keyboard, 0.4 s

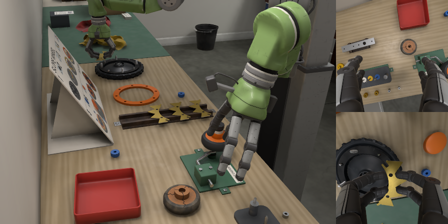R -282 549 1488, 0 100 -1, -100 0 -8, 17, tips 18 -18 131, 18 15 131, -18 16 131, -18 -16 131. L 118 407 591, -31 95 -8, -2 8 100, 126, tips 18 74 147, 18 -74 147, -18 -74 147, -18 74 147. Base. Camera 1438, 1 48 88, 100 -1 0

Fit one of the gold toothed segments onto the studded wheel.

R> a4 f13 w11 x15
